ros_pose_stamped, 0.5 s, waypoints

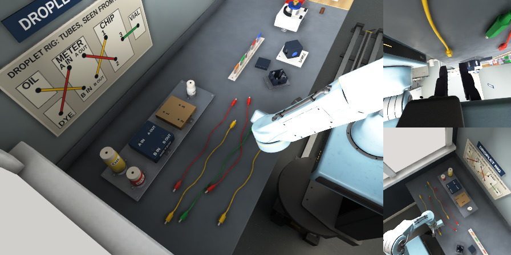R 352 151 898, -3 -70 -71, 100 -5 0, 22. Camera 351 620 1545, 32 -41 -85, -84 -54 -6
pose: {position: {x: 0.3516, y: 0.1506, z: 0.8982}, orientation: {x: 0.671, y: 0.637, z: -0.275, w: 0.263}}
gripper: {position: 0.0216}

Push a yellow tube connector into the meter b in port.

pose: {position: {x: 0.3496, y: 0.1343, z: 0.8663}, orientation: {x: 0.666, y: 0.641, z: -0.273, w: 0.265}}
